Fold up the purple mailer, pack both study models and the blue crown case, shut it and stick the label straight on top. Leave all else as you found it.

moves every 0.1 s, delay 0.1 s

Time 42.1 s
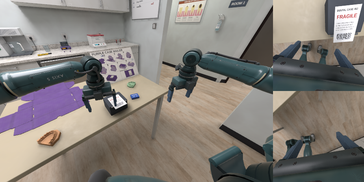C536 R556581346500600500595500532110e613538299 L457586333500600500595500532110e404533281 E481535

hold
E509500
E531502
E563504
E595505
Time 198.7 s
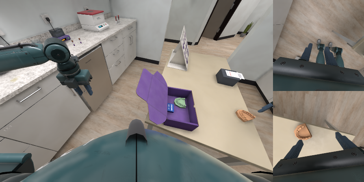C549 R668613298500600500508500400105e633537233 L436590323500600500600500500040e376531279 E500549

B495484524
B495485522
B496487520
B496489517
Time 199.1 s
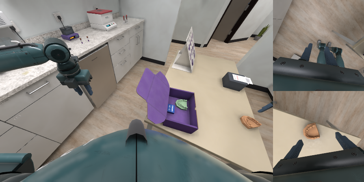C549 R668613298500600500508500400105e633537234 L436590323500600500600500500040e376531279 E500549

B497490514
B497491512
B498494509
B498496506
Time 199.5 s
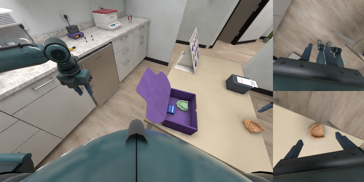C549 R667613298500600500508500400105e634537234 L436590323500600500600500500040e376531278 E500549

B499497504
hold
hold
hold
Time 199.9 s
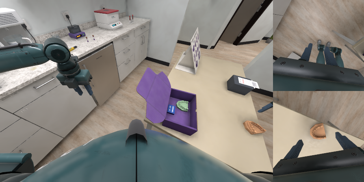C549 R667613298500600500508500400105e634537235 L436590323500600500600500500040e377531277 E500549

hold
hold
R497518503500498500500
R494535505500497500500
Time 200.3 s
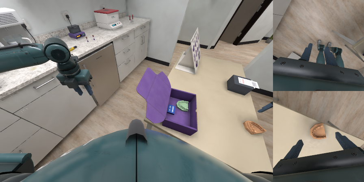C549 R668614298500600500509500400105e634537235 L436590323500600500600500500040e377531277 E500549

R495538505500497500500
R497533503500498500500
R498528501
R499524500
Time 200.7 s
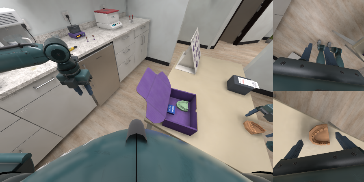C549 R665629300500600500513500401105e634541241 L436590323500600500600500500040e377531277 E500549

R500514499
R500504500
hold
R500500500500500500460
R500500500500500500460
